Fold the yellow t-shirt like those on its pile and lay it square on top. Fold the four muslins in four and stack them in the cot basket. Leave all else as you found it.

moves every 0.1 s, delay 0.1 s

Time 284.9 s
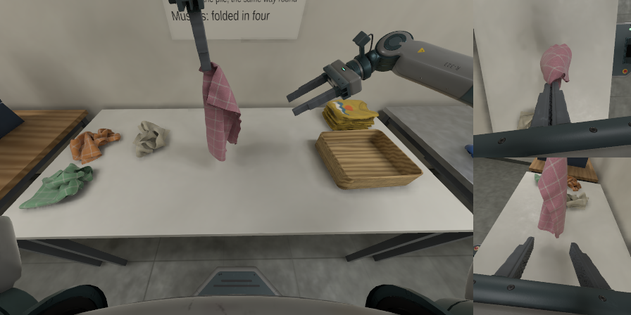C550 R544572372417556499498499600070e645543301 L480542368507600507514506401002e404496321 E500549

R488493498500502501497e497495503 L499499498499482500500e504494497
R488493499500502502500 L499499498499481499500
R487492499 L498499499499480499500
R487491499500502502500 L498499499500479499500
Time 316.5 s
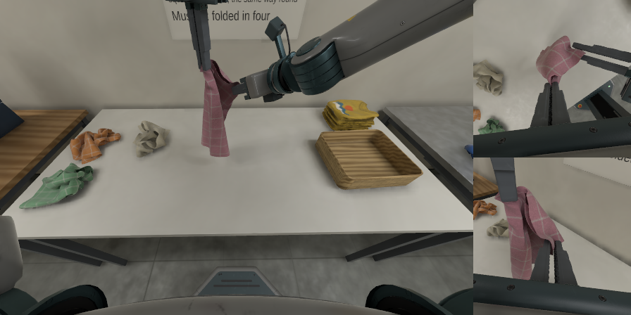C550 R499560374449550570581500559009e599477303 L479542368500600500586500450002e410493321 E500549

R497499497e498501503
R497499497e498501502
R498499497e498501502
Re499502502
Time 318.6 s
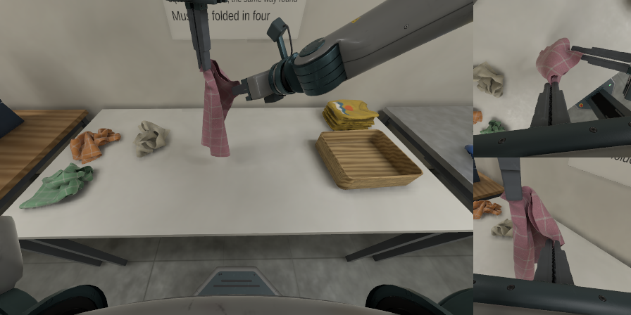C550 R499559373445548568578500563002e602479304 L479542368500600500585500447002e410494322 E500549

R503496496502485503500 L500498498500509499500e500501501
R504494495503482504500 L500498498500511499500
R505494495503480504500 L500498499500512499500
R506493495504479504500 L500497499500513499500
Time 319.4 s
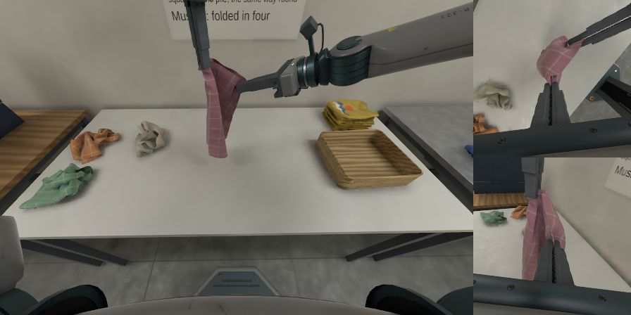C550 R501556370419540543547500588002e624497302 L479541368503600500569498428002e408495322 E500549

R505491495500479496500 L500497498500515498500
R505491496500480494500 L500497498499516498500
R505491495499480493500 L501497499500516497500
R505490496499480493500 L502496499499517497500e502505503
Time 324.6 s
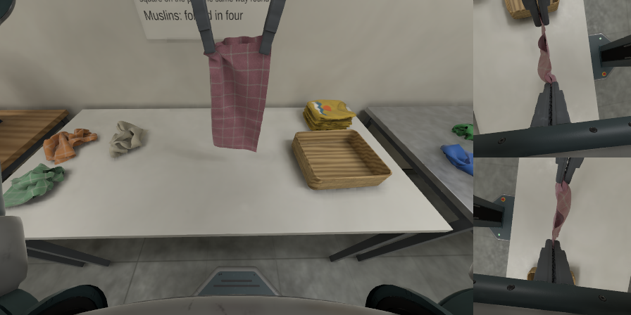C550 R516532365479597490499510599002e585474306 L484532365518598489499490401002e410498324 E500549

B501428499
B502427499
B502426499
B501427499
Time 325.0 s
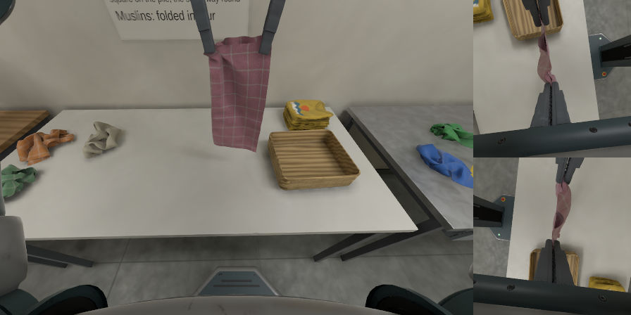C550 R516532365479597490499510599002e585474306 L484532365517598489499490401002e410498324 E500549

B501429499
B501433499
B501437500
B501442500
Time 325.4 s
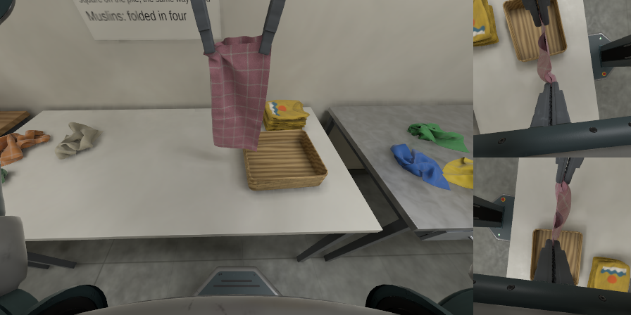C550 R516532365479597490499510599002e584474306 L484532365517598489499490401002e409498324 E500549

B501447499
B501454499
B501462500
B501471500
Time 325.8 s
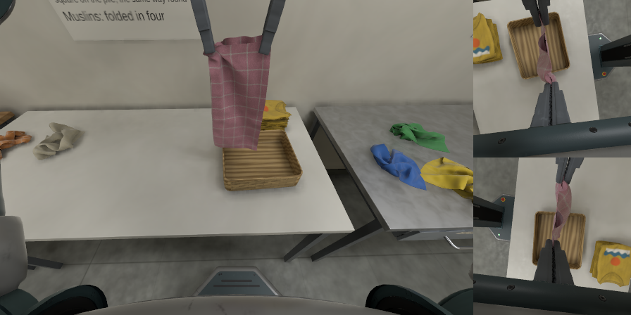C550 R516532365479597490499510599002e584474306 L484532365517598489499490401002e409498324 E500549

B500479500
B500488500
hold
hold
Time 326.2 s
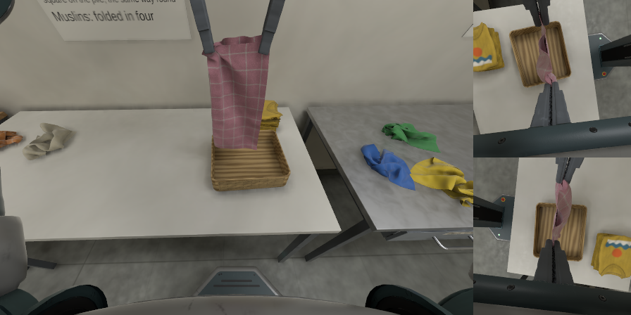C550 R515532365479597490499510599002e584474306 L484532365517598489499490401002e409498324 E500549

hold
hold
hold
hold
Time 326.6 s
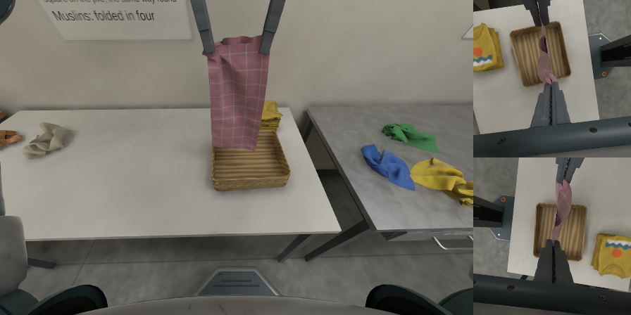C550 R516532365479597490499510599002e585474306 L484532365518598489499490401002e410498324 E500549

hold
hold
hold
hold
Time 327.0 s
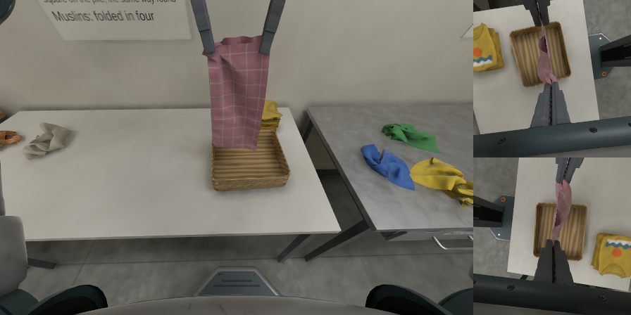C550 R516532365479597490499510599002e585474306 L484532365517598489499490401002e410498324 E500549

hold
R503499496 L503499496
R507500494500499500500 L506499492500499500500
R514501489501499500500 L513501486501498500500
R521502485501498500500 L519502480
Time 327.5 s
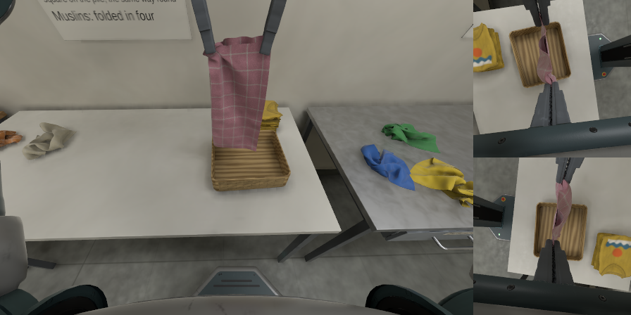C550 R517532364479597490498510599002e586473305 L485532364517598489499490401002e410498324 E500549

R527505479501497500500 L525506474501497500500
R530509476501496500500 L527509471502496500500
R528514476501496500500 L525514470502496500500e502497499
R523517477501496500500e534512493 L520517472502496500500e499498498
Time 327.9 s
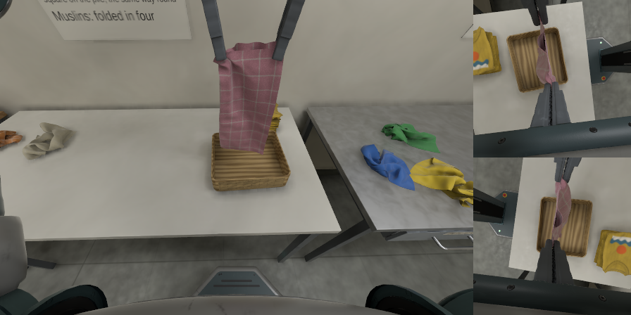C550 R523534359479597491496509600002e596473301 L491534358518598491502491400002e411497324 E500549

R514520478e528513496 L512521475e495502500
R507523480501498500500 L505525478500498500500
R503527483 L501528482
R501529485 L499530485
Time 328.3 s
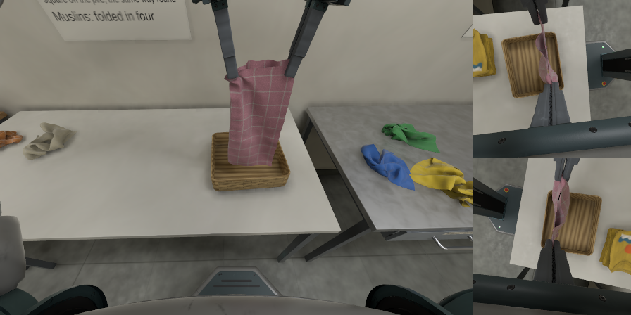C550 R531541351479597491492507599002e606477298 L498541349518598495506493400002e409496323 E500549

R501528488 L499528488
R500524491 L499525491
R500518494 L499518495
R500512496 L498512497e497504501
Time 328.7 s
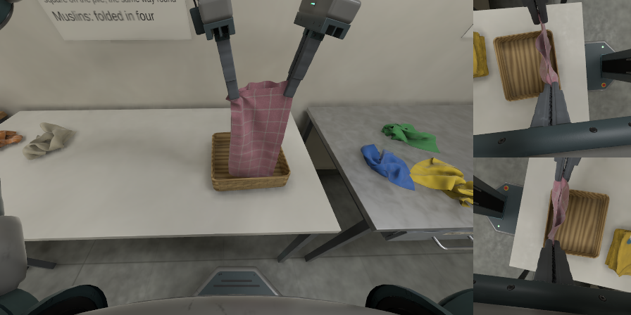C550 R531551347479597492491507599002e610479298 L499551344518598494507493400002e407500325 E500549

R500508498 L498508499e498503501
R500506501499500499500 L498507501
R499508505 L498509505499500500500
R499512509498500499500 L497512509498500500500
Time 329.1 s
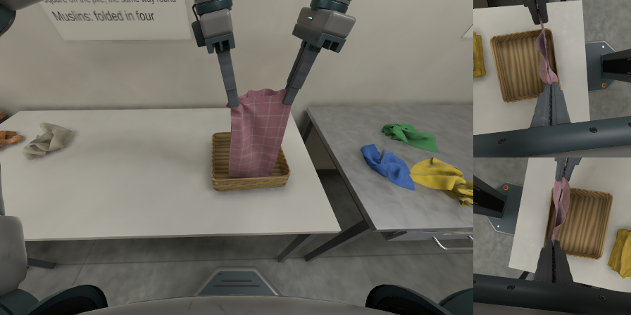C550 R531555346479597491491507599002e611481299 L499555344518598494507493400002e406501325 E500549

R498516515497500499500e489509517 L496516515497500500500
R498519519497500500500e487511521 L496518519497500500500
R498518524497500500500 L496519524497500500500
R498518527497500500500 L496518528497500500500
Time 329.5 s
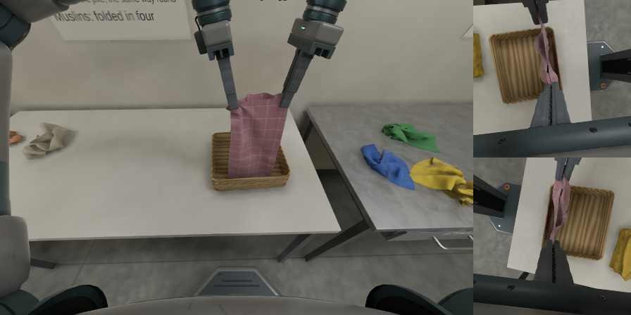C550 R531560351480597488491510599002e608483303 L498560348518598491507490401002e406506327 E500549

R498517530497500499500 L496518530497500500500
R497517532497500499500 L496517532497500500500
R497516532497500499500 L495517532e512517511
R497516532 L495517532498500500500e513514510
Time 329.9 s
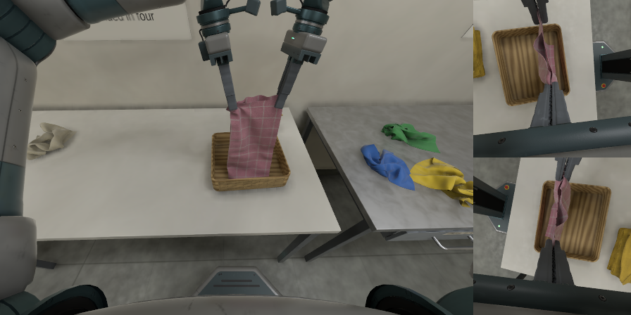C550 R530565359480597485491514599002e603489312 L498565357519597487507486401002e408512331 E500549

R497516531498500499500 L495517531
R498517531 L496517531498500501500
R498518530499499499500e476521524 L496517531
R498518530499499500500e476522523 L496518531498501500500
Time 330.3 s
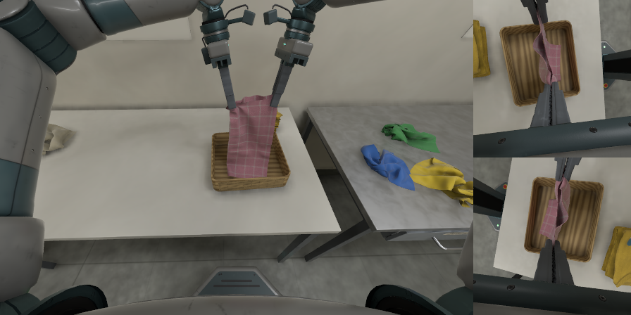C550 R529572372480596481491518598002e597495320 L497572369519597484507483402002e412517334 E500549

R498519530499500500500 L496519530
R497519529 L495521529
R497521528 L495522528
R498522526 L496523527501500501500
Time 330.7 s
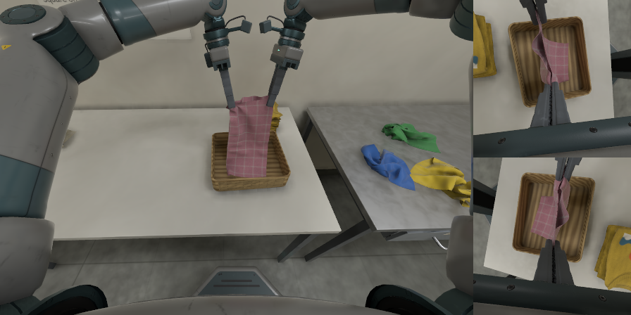C550 R528579382480596479490519598002e590502326 L496578379519596482506480402002e418522337 E500549

R498525524503500500500 L496525524503499501500e513513506
R499526520505500500500 L496527521505499501500
R499526514508501500500 L497527515508499501500
R499524508509501500500e510514503 L497524509509499501500
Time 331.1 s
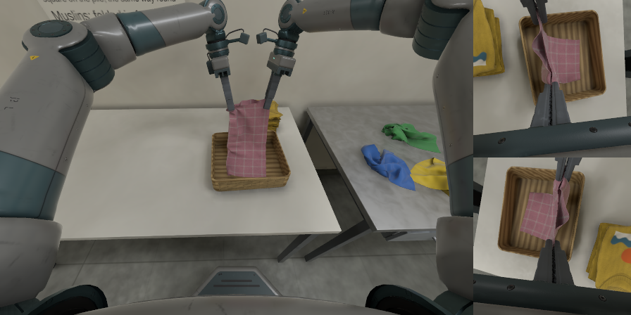C550 R528587391480596481490518598002e586509331 L495587388519597484506483402002e421527339 E500549

R499520504510501500500e514510500 L497521504509499501500
R500517501509501500500 L497517502508500501500
R500512500 L498513501506500501500
R500507499504501500500 L498509500504500501500
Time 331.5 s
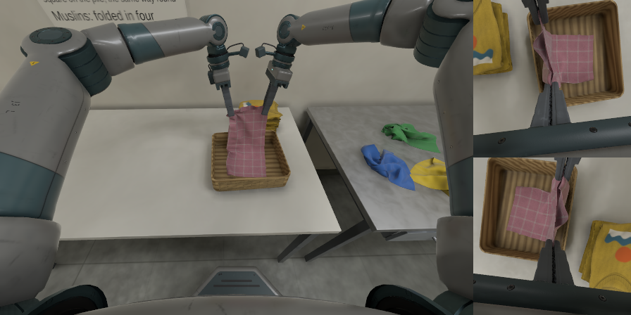C550 R527595393480598491491507599002e590512331 L495595391518598494507493401002e418530339 E500549

R500503500
hold
R500499499501500500500 L498500499501500500500
hold
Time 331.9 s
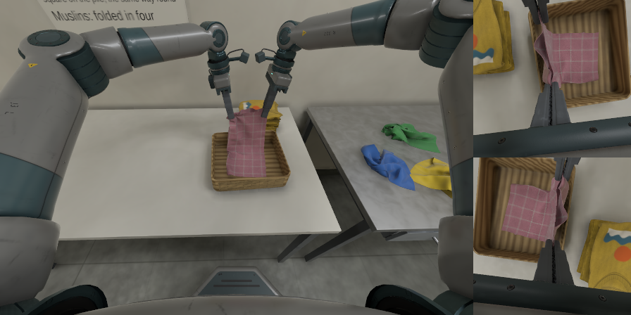C550 R527597393480598494492504600002e592512331 L495597391518598497507496400002e417530338 E500549

hold
hold
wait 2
R501500497501501500500 L499499499
R502501494502502500500 L500500498502501500500
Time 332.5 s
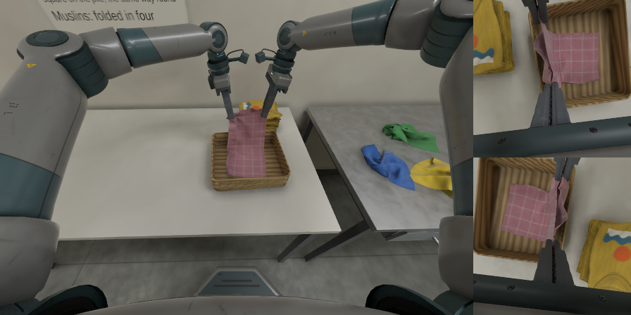C550 R527597393480598495492504600002e592512330 L495597391518598498507496400002e416530338 E500549

R503502489503504500500 L502502495503503500500
R505504484505506500500 L503504492505506501500
R505507479507509500500e521492488 L503507488507508501500
R505510475508510500500e526496487 L502510485509509501500
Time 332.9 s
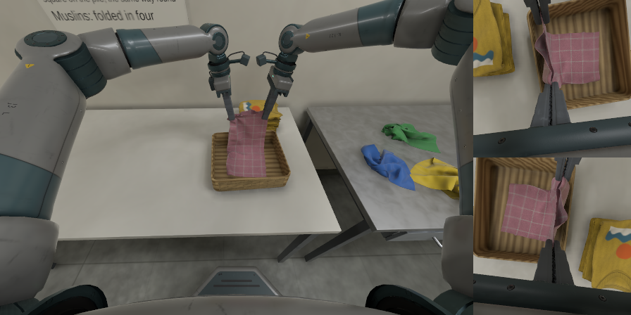C550 R528598391479598499496500600002e595510328 L496598390518598500504499400002e415530338 E500549

R503514472508508500500e526502489 L501514481509506500500
R501516472508504500500e523506492 L500517477508503500500
R499519472507502500500e517506494 L498520475507500499500
R498520473507501500500e514508496 L497521473506500500500
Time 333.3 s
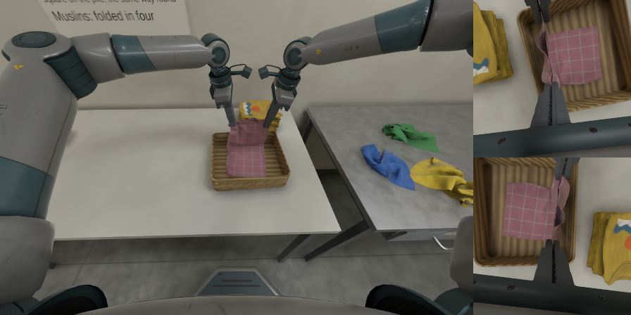C550 R529603383480597510505491599002e604508324 L496603384518598509497510401002e410531337 E500549

R498522473506501500500e512512499 L497522473506500500500
R499522474505501500500e511513500 L497522473506500500500
R499524475505500500500e510516502 L498524475505499500500
R499524476504500500500e510520503 L498524476504499500500
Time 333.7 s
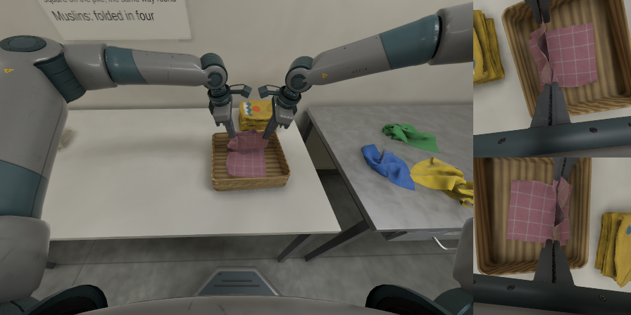C550 R529610374480596518506483598002e609511322 L496610375518597516497517402002e405532336 E500549

R499525476504500499500e509521504 L498525477504499500500
R499525477504501499500e509525505 L498525477504500500500
R499525477504501500500e509528505 L498526477504500500500
R498525477503501500500e509527505 L498526477503500500500
